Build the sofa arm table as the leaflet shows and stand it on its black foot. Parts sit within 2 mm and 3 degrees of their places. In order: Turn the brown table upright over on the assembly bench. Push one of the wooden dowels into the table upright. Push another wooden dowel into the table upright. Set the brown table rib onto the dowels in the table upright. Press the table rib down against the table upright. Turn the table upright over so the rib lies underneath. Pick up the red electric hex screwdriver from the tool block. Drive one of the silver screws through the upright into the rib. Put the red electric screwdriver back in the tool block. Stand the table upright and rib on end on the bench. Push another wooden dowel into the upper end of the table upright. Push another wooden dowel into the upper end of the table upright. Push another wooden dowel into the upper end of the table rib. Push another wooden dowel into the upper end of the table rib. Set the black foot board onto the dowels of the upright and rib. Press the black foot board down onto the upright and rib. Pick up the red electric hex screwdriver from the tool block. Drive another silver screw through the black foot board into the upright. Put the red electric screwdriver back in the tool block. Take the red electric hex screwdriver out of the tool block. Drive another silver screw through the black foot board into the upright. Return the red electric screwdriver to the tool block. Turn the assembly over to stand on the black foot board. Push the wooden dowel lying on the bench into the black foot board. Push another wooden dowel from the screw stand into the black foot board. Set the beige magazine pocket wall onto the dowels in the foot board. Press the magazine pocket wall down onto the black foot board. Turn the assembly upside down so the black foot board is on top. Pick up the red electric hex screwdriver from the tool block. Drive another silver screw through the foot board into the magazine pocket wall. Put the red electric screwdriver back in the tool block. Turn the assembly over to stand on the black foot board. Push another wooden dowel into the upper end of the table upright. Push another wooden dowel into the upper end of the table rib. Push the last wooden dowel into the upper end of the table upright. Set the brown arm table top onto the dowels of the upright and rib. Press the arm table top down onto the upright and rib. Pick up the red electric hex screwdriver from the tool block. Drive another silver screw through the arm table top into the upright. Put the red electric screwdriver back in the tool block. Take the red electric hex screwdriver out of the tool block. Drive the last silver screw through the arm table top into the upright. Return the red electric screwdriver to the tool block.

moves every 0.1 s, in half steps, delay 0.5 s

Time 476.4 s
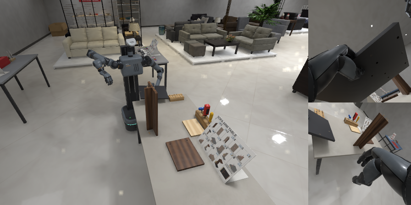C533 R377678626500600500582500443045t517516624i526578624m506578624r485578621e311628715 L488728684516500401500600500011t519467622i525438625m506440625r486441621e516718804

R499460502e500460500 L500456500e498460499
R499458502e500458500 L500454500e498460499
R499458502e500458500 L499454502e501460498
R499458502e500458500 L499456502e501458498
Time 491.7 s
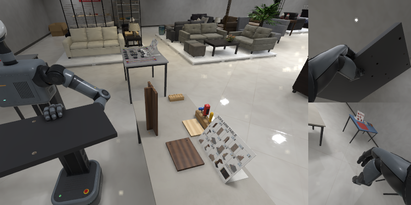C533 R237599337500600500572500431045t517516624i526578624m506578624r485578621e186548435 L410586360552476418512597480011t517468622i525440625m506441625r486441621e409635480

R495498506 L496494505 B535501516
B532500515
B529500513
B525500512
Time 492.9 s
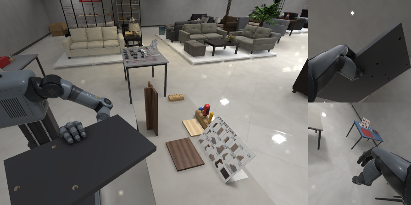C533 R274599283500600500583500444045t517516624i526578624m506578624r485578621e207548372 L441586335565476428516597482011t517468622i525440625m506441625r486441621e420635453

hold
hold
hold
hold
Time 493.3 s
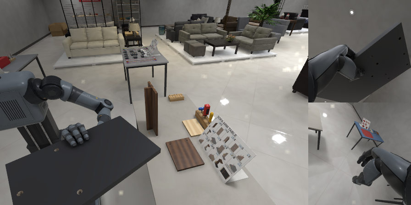C533 R278599279500600500584500445045t517516624i526578624m506578624r485578621e210548367 L444586333566476429516597482011t517468622i525440625m506441625r486441621e421635451

hold
hold
hold
E504499
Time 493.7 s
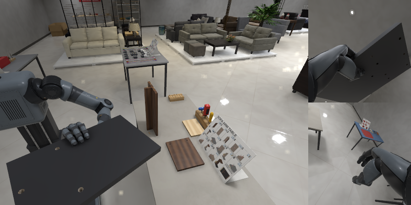C533 R278598279500600500584500445045t517516624i526578624m506578624r485578621e210548366 L444586334566476429516597482011t517468622i525440625m506441625r486441621e421635451

E521498
E549495
E582492
E611488
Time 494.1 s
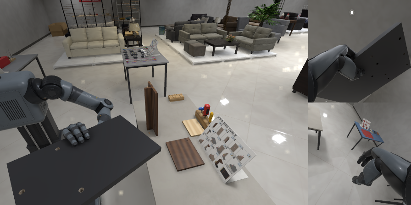C533 R278599279500600500584500445045t517516624i526578624m506578624r485578621e210548366 L444586334566476429516597482011t517468622i525440625m506441625r486441621e421635451

E632486
E643485
E640486
E625488
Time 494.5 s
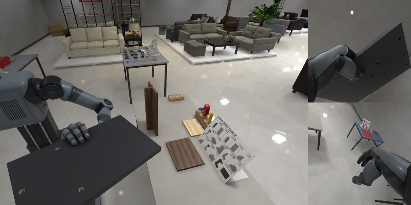C533 R278599279500600500584500445045t517516624i526578624m506578624r485578621e210548366 L444586334566476429516597482011t517468622i525440625m506441625r486441621e421635451

E600490
E566493
hold
hold
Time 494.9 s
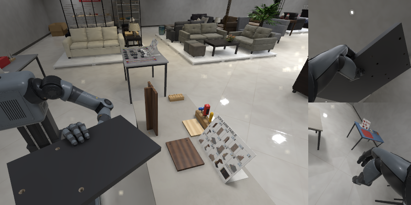C533 R278599279500600500584500445045t517516624i526578624m506578624r485578621e210548366 L444586334566476429516597482011t517468622i525440625m506441625r486441621e421635451

hold
hold
hold
hold
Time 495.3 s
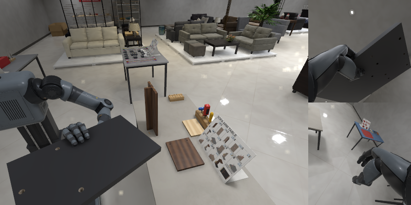C533 R278599279500600500584500445045t517516624i526578624m506578624r485578621e210548366 L444586334566476429516597482011t517468622i525440625m506441625r486441621e421635451

hold
B501500502
B503500505
B506500511
B510500517
B514500523
L503498499 B517500528
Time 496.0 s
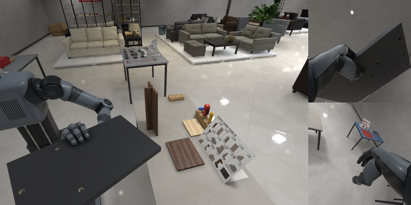C533 R278599279500600500584500445045t517516624i526578624m506578624r485578621e210548366 L444586334566476429516597482011t517468622i525440625m506441625r486441621e421635451

R503500499 B519501532
B522501537
R499500502 Li497532481r500507497 B525501541
B528501545
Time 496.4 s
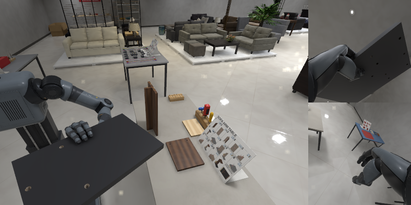C533 R283598276500600500585500448045t517516624i526578624m506578624r485578621e213548361 L447586336568476431517597483011t517468622i525440625m506441625r486441621e421635452

L499496502 B530501550
B533502555
B536502560
B538502563
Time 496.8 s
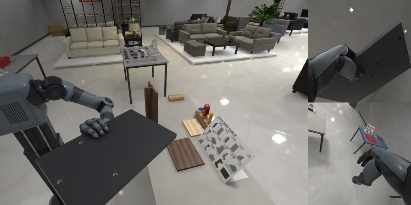C533 R302599266500600500590500457045t517516624i526578624m506578624r485578621e223548344 L459586342575476438518597485011t517468622i525440625m506441625r486441621e421635456

R503498502 B539502566
B542503571
L499494504 B544503574
B545503575
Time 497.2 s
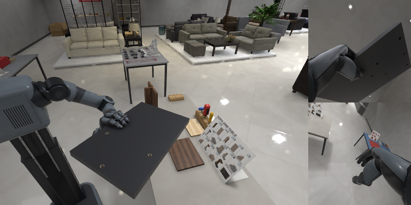C533 R332599255500600500596500471045t517516624i526578624m506578624r485578621e242548319 L476586354583476450520597488011t517468622i525440625m506441625r486441621e421635460

B547504577
B548504580
B549504580
B549504581
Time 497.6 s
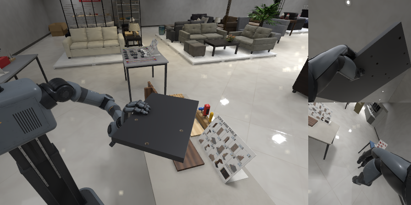C533 R381599247500600500600500494045t517516624i526578624m506578624r485578621e283548285 L497586377593476471523597493011t517468622i525440625m506441625r486441621e419635468

B550504583
B550504583
B551505584
B551505585
